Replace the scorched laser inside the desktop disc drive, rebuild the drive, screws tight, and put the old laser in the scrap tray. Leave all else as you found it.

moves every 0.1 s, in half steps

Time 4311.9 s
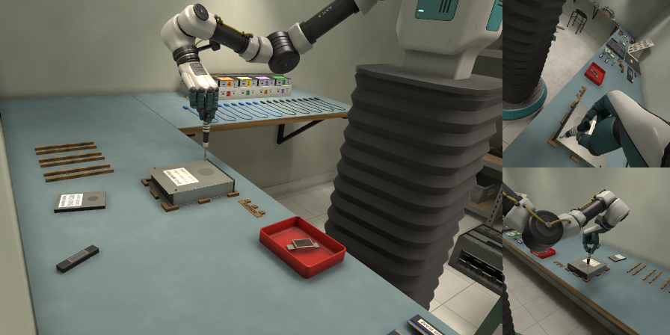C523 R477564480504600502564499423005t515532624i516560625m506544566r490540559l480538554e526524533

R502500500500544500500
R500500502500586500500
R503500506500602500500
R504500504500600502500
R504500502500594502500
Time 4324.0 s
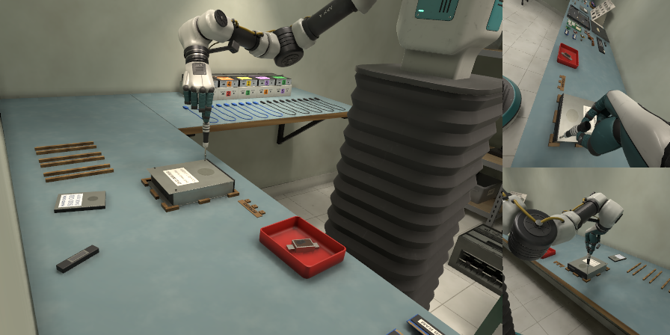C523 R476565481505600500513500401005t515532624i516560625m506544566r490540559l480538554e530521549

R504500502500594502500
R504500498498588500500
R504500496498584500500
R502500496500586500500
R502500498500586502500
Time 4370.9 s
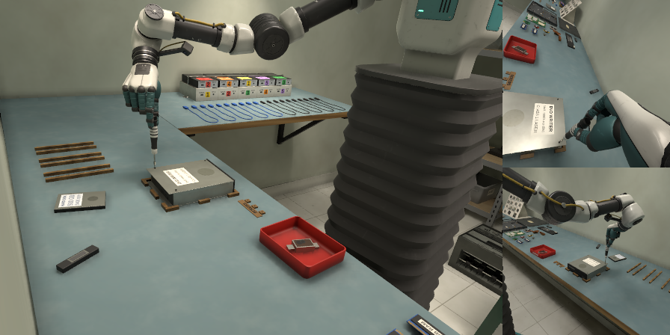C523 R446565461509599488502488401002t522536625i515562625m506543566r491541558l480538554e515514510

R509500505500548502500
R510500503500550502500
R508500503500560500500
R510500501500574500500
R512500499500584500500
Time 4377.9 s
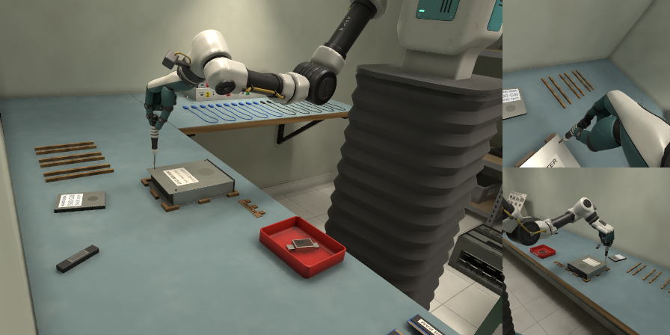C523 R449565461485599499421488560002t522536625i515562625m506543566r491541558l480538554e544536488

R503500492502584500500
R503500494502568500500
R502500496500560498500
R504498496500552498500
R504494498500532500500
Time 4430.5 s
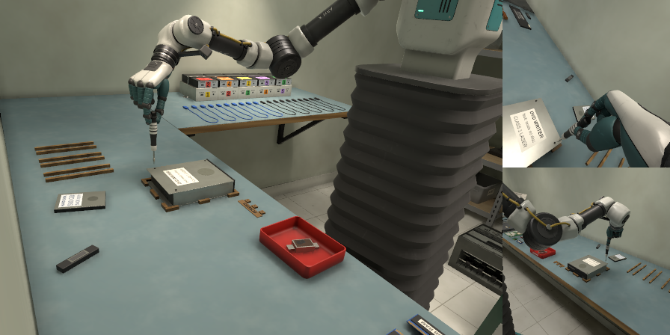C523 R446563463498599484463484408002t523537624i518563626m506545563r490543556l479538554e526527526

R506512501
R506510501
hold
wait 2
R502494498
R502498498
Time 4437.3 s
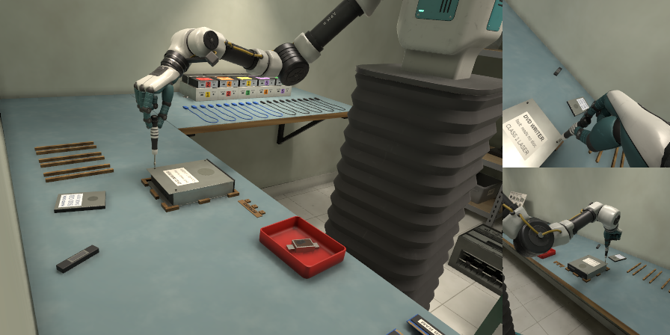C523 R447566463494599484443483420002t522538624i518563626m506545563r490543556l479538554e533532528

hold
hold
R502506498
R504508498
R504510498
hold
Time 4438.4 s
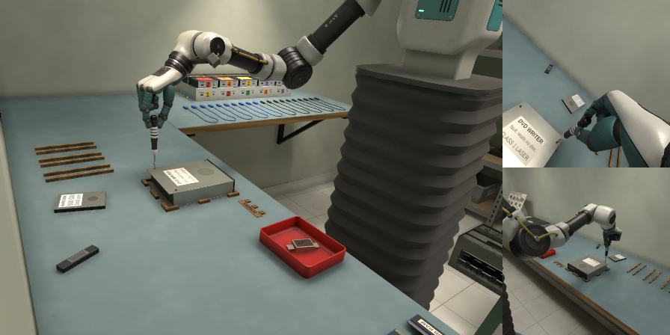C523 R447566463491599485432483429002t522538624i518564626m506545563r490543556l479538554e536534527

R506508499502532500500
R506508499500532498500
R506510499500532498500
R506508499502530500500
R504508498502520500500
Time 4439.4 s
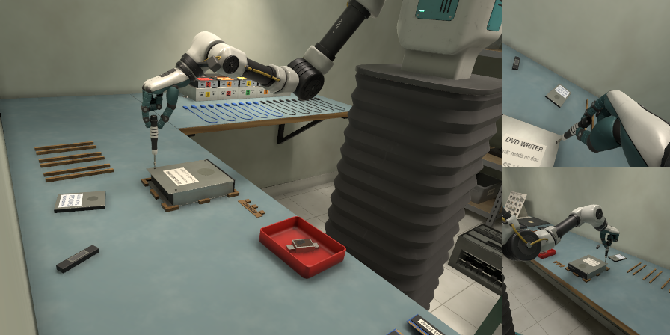C523 R448566463486598490410483461002t519538624i518564626m506545563r490543556l479538554e543540518

R506512497500532498500
R504512498502532498500
R504512498502532498500
R504512496502532498500
R506512497500530498500
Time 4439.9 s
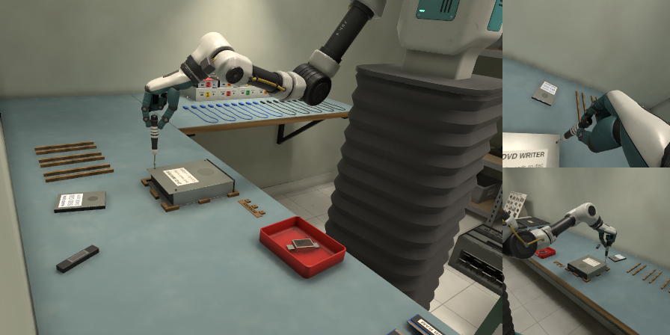C523 R449566463483598494402483487002t517538624i519564626m506545563r490543556l479538554e547542510

R506512497500520498500
R504512498
hold
hold
R504512498502512498500
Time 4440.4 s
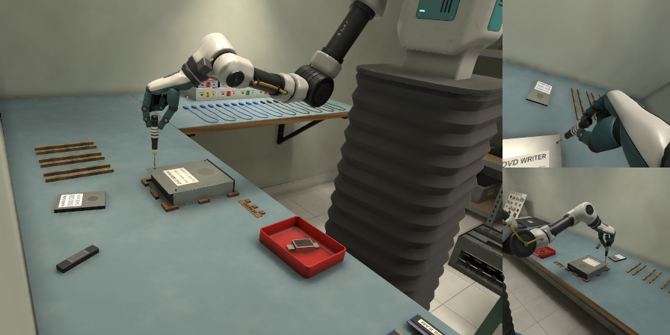C523 R449566462483598494402483496002t517538624i519564626m506545563r490543556l479538554e548542507

R504512498502522498500
R504514496500528496500
R504514496500528498500
R504512496502528498500
R506512497502526498500
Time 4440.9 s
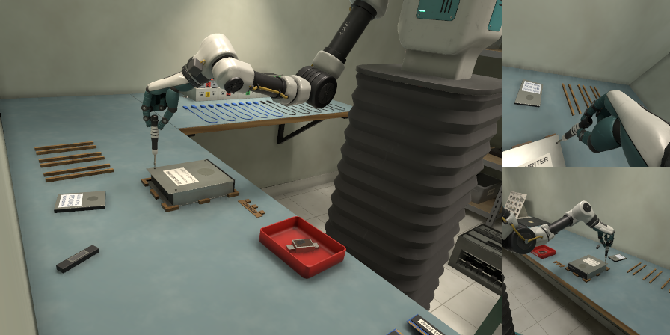C523 R449566462482598498403483517002t516538624i519564626m506545563r490543556l479538554e548542500

R504512496500520498500
R504512498500514498500
R504512498500512496500
R504512498502510496500
R504512498502510498500
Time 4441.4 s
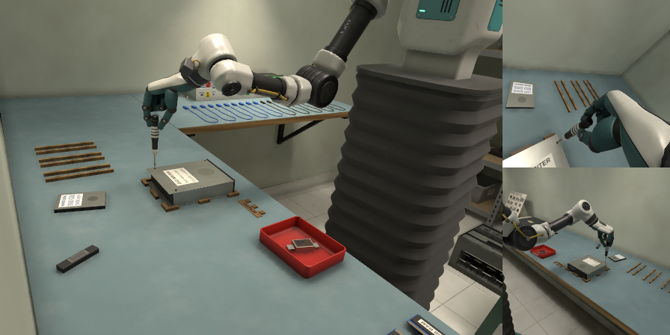C523 R450566462483598501406483529002t515538624i519564626m506545563r490543556l479538554e548540496

R504512498500508498500
R504512498500506498500
hold
hold
R504512498500486498500
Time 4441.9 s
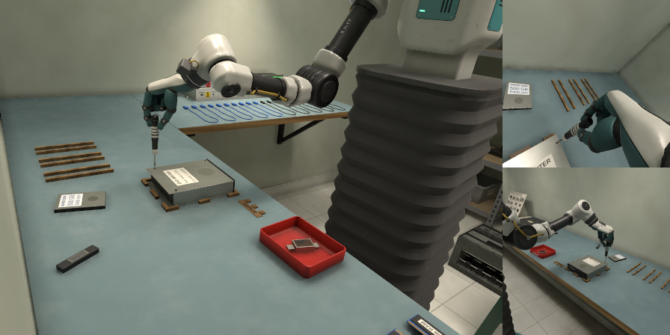C523 R450566462482598502407483533002t515538624i519564626m506545563r490543556l479538554e548540495

R502510500500470498500
R502506502500464498500
R502502504500466498500
R502496502500478498500
R502490500500490498500
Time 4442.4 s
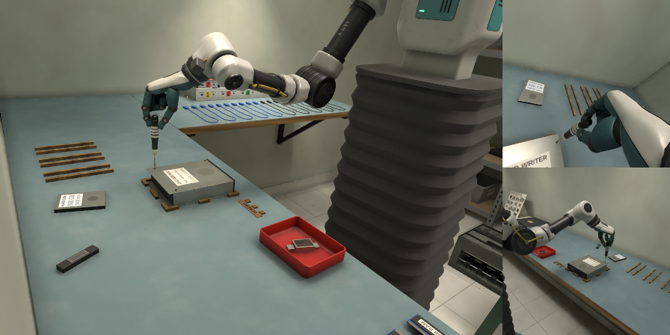C523 R449566463484599497402484508002t518537624i519564626m506545563r490543556l479538554e548542503

R504484496500496500500
R504480498
R504484498
hold
hold
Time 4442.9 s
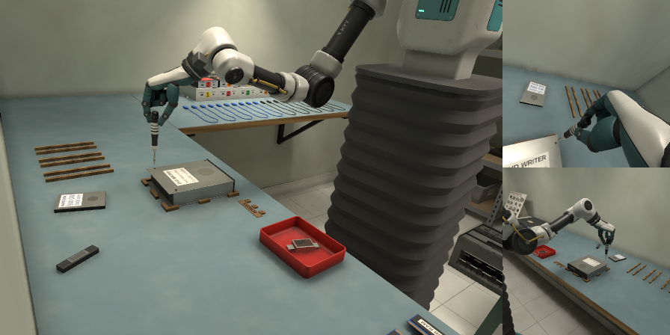C523 R450563462484599497402484506003t521537624i518563626m506545563r490543556l479538554e547542503

hold
R505492489502460498500
R511486477504420496500
R518484468502404498500
R522488462500400500500
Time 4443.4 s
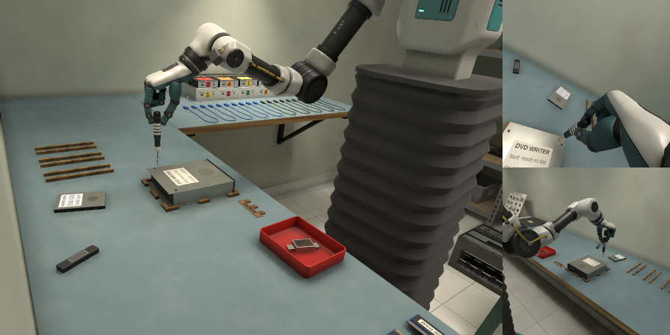C523 R452562457489599492412486455003t521537624i518563626m506545563r490543556l479538554e544541512

R525494459500400500500
R525494455498400500500
R526494453498400500500
R524494452498400500500
R526496453498402500500
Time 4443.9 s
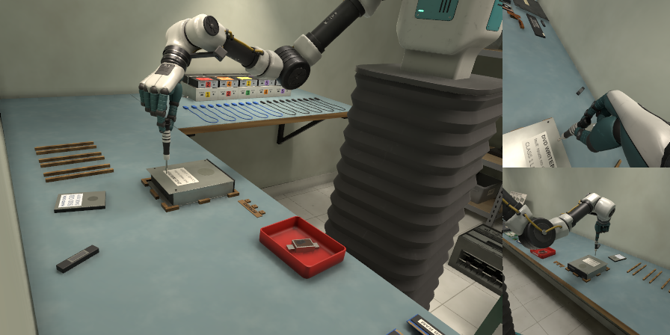C523 R458562445499599487480487403003t521537624i518563626m506545563r490543556l479538554e531532514

R526498453498406500500
R525500457498422500500
R522500462498438500500
R522502466500446500500
R519502472500452500500
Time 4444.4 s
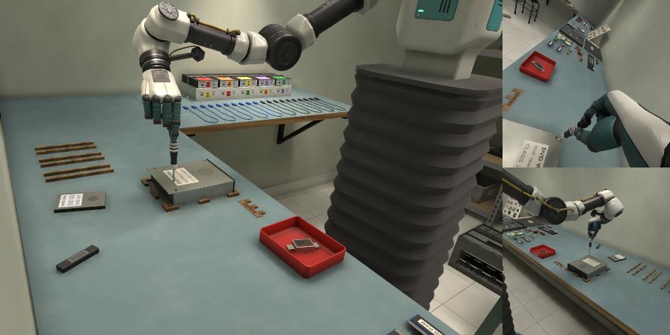C523 R464563435508599488541486410003t521537624i518563626m506545563r490543556l479538554e520517494

R514498483500470500500
hold
hold
R504496502
hold
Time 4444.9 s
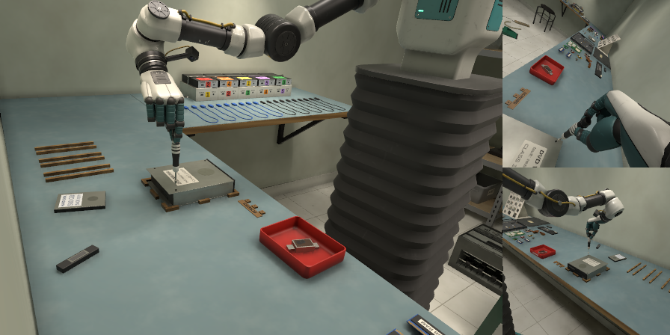C523 R464563434509599489549486414003t521537624i518563626m506545563r490543556l479538554e518511488

hold
R506496499
hold
hold
hold
R504492500
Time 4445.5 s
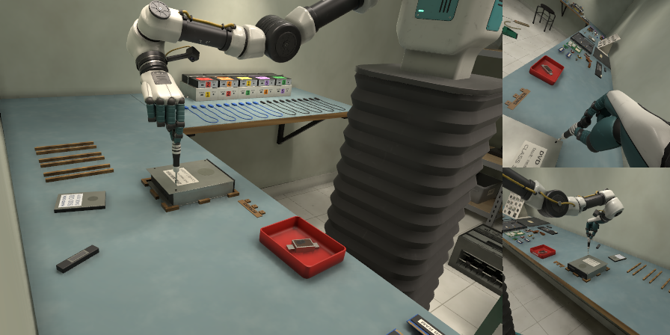C523 R465563434509599489548486414003t521537624i518563626m506545563r490543556l479538554e518512488

R506488499
hold
R504494500
hold
hold
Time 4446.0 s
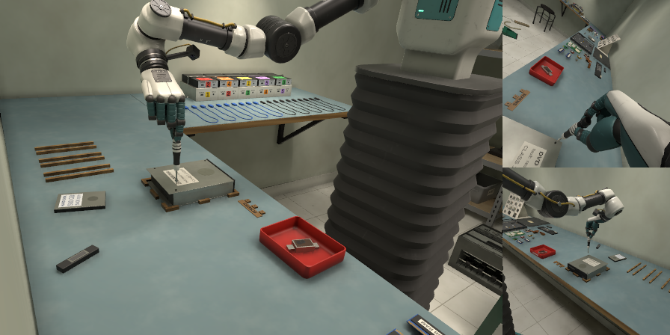C523 R465562434509599489548486414003t521537624i518563626m506545563r490543556l479538554e519512489

hold
R504504500
R502510500
R502510500
R502506500
hold
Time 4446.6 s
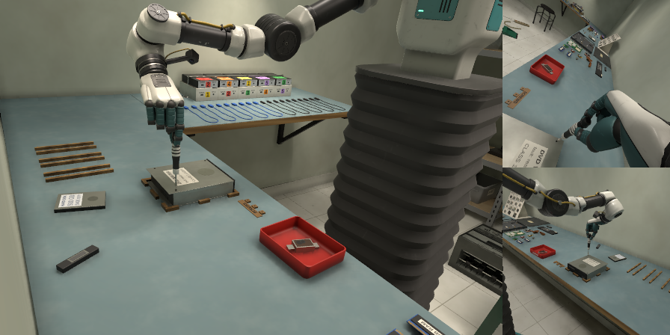C523 R464565434509599489548486414003t521537624i518563626m506545563r490543556l479538554e518511488

hold
hold
R504498502500518500500
R506498503500536500500
R507498507500544500500
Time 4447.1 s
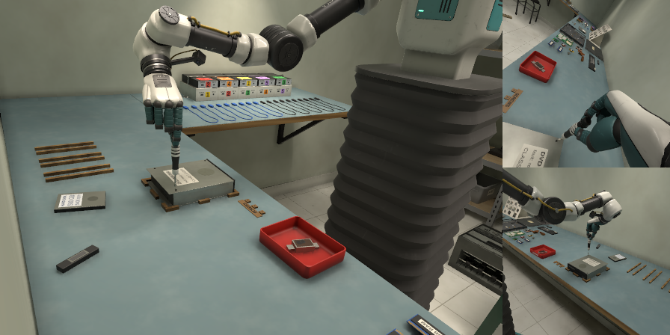C523 R465565434507599487534486407003t521537624i518563626m506545563r490543556l479538554e521518492

R507500505498546500500
R506500505500556500500
R508500503500572500500
R510500503500586500500
R512500503500590500500
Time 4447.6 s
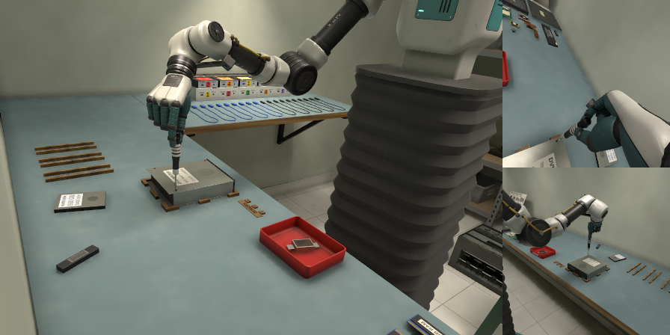C523 R465565435499599485474486405003t521537624i518563626m506545563r490543556l479538554e535534505

R512500501500592502500
R510500501500592502500
R510500499500590500500
R508500499500590500500
R508500497502590500500
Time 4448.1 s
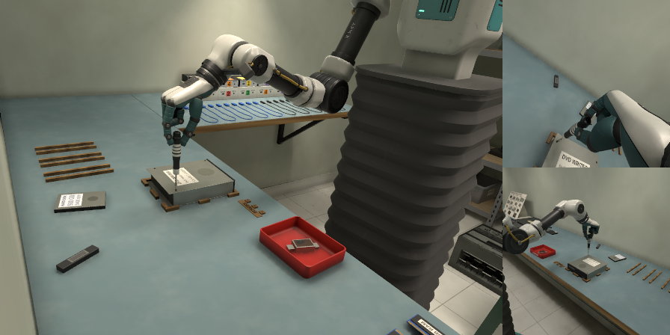C523 R467565436489599490413485454003t521537624i518563626m506545563r490543556l479538554e556544495

R509500495502592500500
R509500493502598500500
R509500493502604500500
R507500491502606500500
R505500491502606500500
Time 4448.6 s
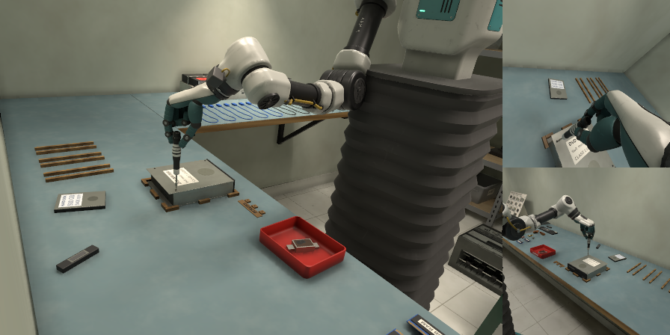C523 R468565434486599502409486540002t521537624i518563626m506545563r490543556l479538554e561537475

R503500490502596500500
R503500494502578500500
R503500494502568500500
R504498496502556498500
R504492500502532498500
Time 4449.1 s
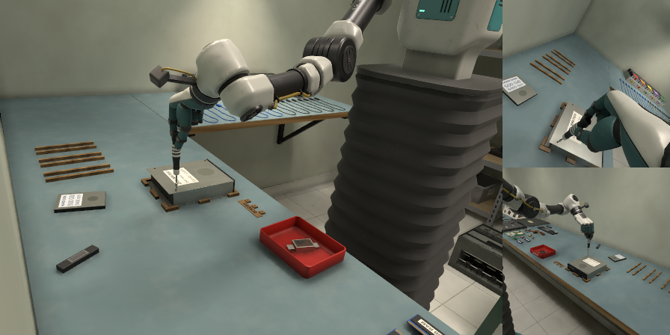C523 R468565433490599511450485585003t521537624i518563626m506545563r490543556l479538554e547519460

R504490502500500500500
R504488504500468500500
R506490505500446500500
R505490507500436500500
R503492506500422500500
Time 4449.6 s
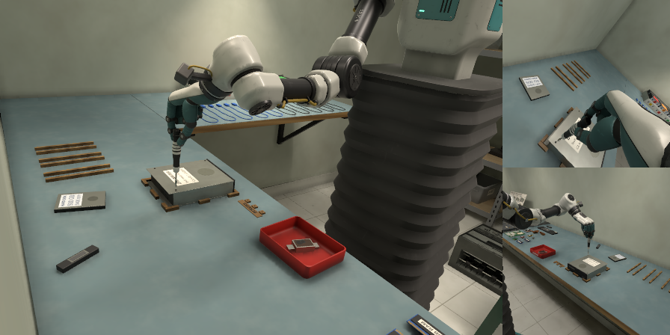C523 R468563434487599507422486561003t521537624i518563626m506545563r490543556l479538554e554529466

R499494506500410500500
R497494508500400502500
R497494508500396502500
R497494506500398502500
R496494504500404502500
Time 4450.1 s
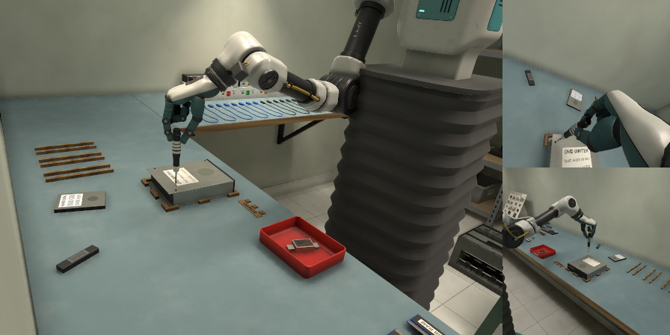C523 R467563435486599494404485476003t521537624i518563626m506545563r490543556l479538554e561542484

R496494502500408500500
R496494502500412500500
R496496500500412500500
R496496500500412498500
R494494497498410498500
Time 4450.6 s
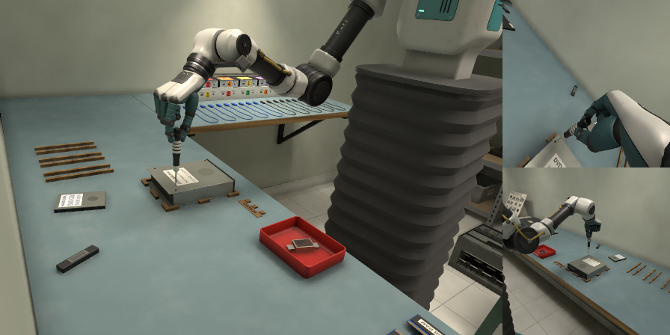C523 R466563435494599487451486414003t521537624i518563626m506545563r490543556l479538554e546541503

R494494497498410498500
R494496497500406498500
R496494496500410498500
R498492496500426498500
R500492496500440498500
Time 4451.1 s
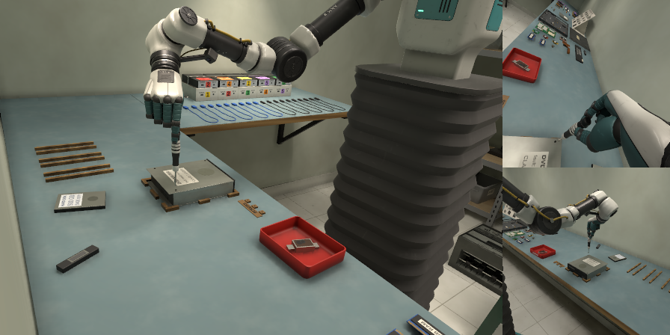C523 R464563434506599487524486404003t521537624i518563626m506545563r490543556l479538554e526525499

R502494496500448500500
R502494496498454500500
R502494500500470500500
hold
hold
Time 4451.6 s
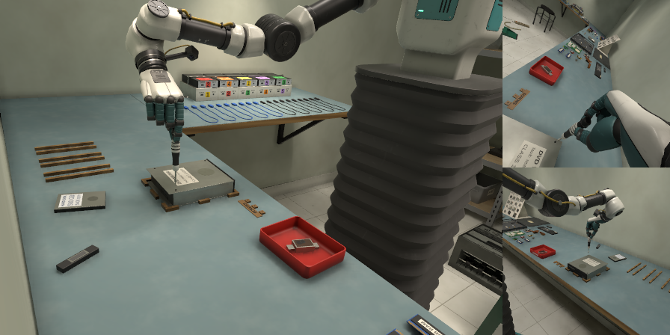C523 R464563434509599488549485414003t521537624i518563626m506545563r490543556l479538554e518511488

hold
R506502499
R506510497502498500500
R506512497
R502506498500500500500
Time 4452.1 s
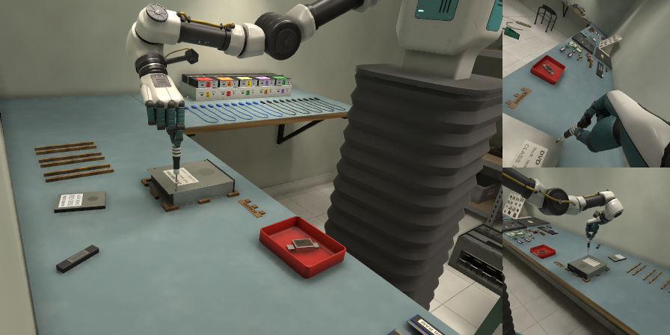C523 R465565433510599489549486414003t522537624i518563626m506545563r490543556l479538554e518510487

hold
hold
hold
hold
R504498502500518500500
R506498503500536500500
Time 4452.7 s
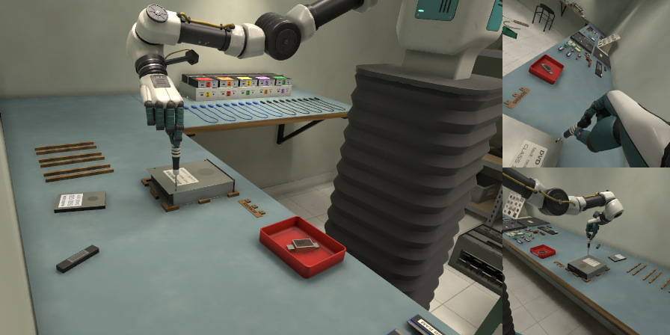C523 R464565433509599488545485412002t522537624i518563626m506545563r490543556l479538554e519513489

R507498505500544500500
R507500505500544500500
R506500505500550500500
R508500503502568500500
R510500503500586500500
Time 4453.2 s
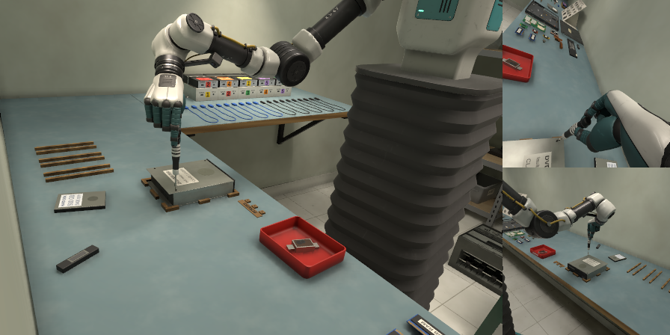C523 R465565434503599486501486401002t522537624i518563626m506545563r490543556l479538554e530530502

R512500503500592502500
R510500503500594502500
R510500501500592500500
R510500499500592500500
R510500499500592502500
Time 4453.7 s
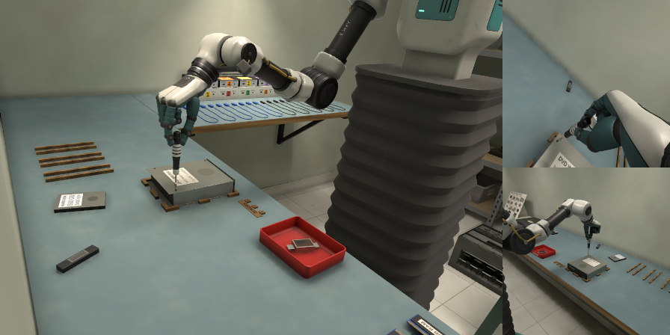C523 R466565435492599488427486433003t521537624i518563626m506545563r490543556l479538554e551543499

R510500497502592502500
R508500497502592500500
R509500495502596500500
R509500493502602500500
R507500491502604500500
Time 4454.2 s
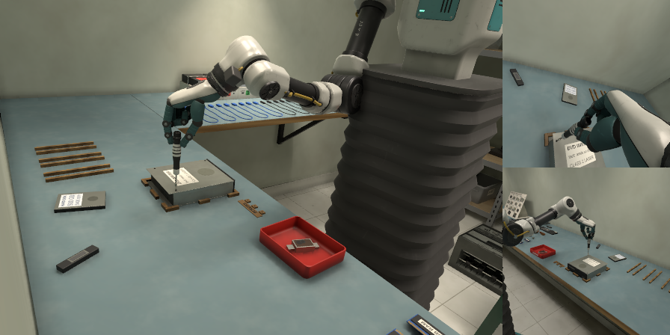C523 R468565435486599498402486511003t522537624i518563626m506545563r490543556l479538554e562540479

R505500491502600500500
R505500491502594500500
R503500492502580500500
R503500494502568500500
R502500496500562500500
